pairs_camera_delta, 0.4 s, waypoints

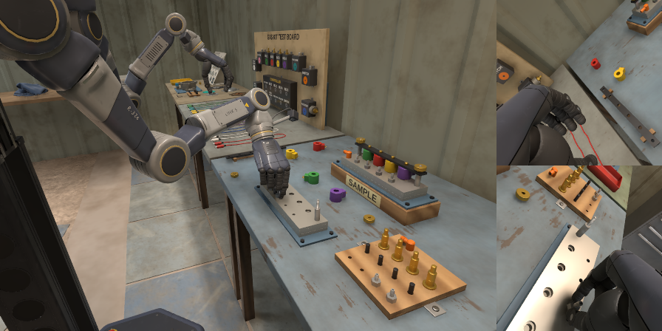R 78 68 767, 7 91 41, 33 37 -87, 2, tips 14 35 124, 16 58 125, 6 45 63, -10 43 56, -22 42 51. L -105 -268 1037, 5 91 41, -99 11 -12, 39, tips 15 -20 124, 21 -75 125, 4 -74 125, -12 -75 122, -27 -77 109. Base. Camera 425, -5 -91 -41

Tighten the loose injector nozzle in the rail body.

R: position x=+0 y=+0 z=-1 rotation rx=+0.0 ry=-0.2 rz=+0.5 grip=-2 thumb thumb_x=+1 thumb_y=+1 thumb_z=+0 index index_x=+0 index_y=-1 index_z=+0 middle middle_x=+0 middle_y=+0 middle_z=+0 ring ring_x=+0 ring_y=+0 ring_z=+0 little little_x=+1 little_y=-1 little_z=+1 | L: position x=-1 y=+0 z=-1 rotation rx=-0.4 ry=-0.6 rz=-0.2 thumb thumb_x=+0 thumb_y=+0 thumb_z=+0 index index_x=+0 index_y=+0 index_z=+0 middle middle_x=+0 middle_y=+0 middle_z=+0 little little_x=+0 little_y=+0 little_z=+0 | base forward=+0 left=+0 turn_left=+0.0
